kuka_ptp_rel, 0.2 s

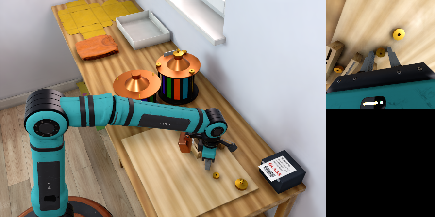R joints 21 7 106 0 67 -154, 659 -224 25, 0 0 -100, -73 -69 0, 38. Camera 84 -806 1072, 39 62 -68, 83 -56 -3

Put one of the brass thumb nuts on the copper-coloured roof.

GRIP(0.0)
